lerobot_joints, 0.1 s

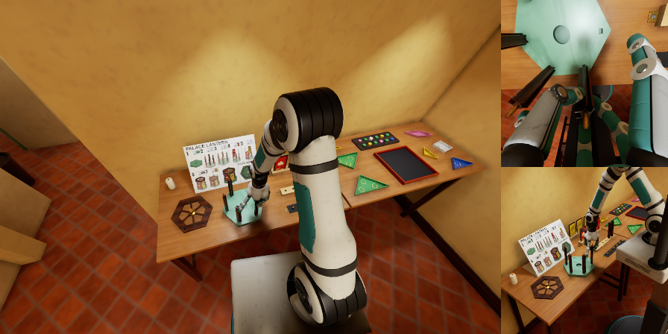R joints -11 32 124 0 24 149, 470 82 1010, -1 0 -100, -75 -66 0, 8, tips 0 -10 146, 89 -29 145, 7 10 147, -7 10 146, -94 -30 143. Torso joints 873. Base. Camera 19 178 1816, 64 -8 -76, -13 -99 0
{"j1.pos": -11.2, "j2.pos": 32.4, "j3.pos": 124.3, "j4.pos": 0.3, "j5.pos": 23.6, "j6.pos": 149.3, "grip.pos": 5, "thumb_x.pos": 0.0, "thumb_y.pos": -10.5, "thumb_z.pos": 146.0, "index_x.pos": 89.1, "index_y.pos": -29.2, "index_z.pos": 145.3, "middle_x.pos": 7.3, "middle_y.pos": 10.1, "middle_z.pos": 146.5, "ring_x.pos": -7.3, "ring_y.pos": 10.4, "ring_z.pos": 145.9, "little_x.pos": -94.1, "little_y.pos": -30.4, "little_z.pos": 143.5, "t1.pos": 873.5, "forward.pos": 0.0, "left.pos": 0.0, "turn_left.pos": 0.0}

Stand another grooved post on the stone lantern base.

{"j1.pos": -11.2, "j2.pos": 33.1, "j3.pos": 124.2, "j4.pos": 0.3, "j5.pos": 22.9, "j6.pos": 149.4, "grip.pos": 2, "thumb_x.pos": 0.0, "thumb_y.pos": 11.4, "thumb_z.pos": 130.2, "index_x.pos": 88.8, "index_y.pos": -29.2, "index_z.pos": 145.4, "middle_x.pos": -5.1, "middle_y.pos": -8.1, "middle_z.pos": 131.9, "ring_x.pos": 4.8, "ring_y.pos": -6.5, "ring_z.pos": 132.3, "little_x.pos": -94.6, "little_y.pos": -30.4, "little_z.pos": 143.0, "t1.pos": 873.5, "forward.pos": -0.2, "left.pos": 0.2, "turn_left.pos": 0.0}
